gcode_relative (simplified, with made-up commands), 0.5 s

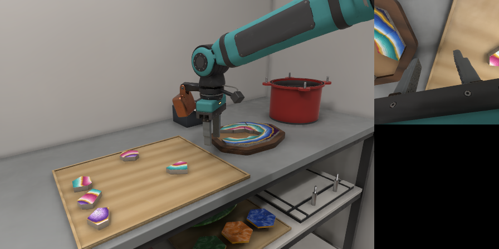R 547 56 63, 0 -1 -100, -40 92 -1, 56. Camera 23 556 359, 74 -58 -33, -63 -78 -4

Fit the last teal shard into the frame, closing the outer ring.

G91 G1 X-4.7 Y105.0 Z-11.2 A-0.1 B-0.2 C20.8 S55.7
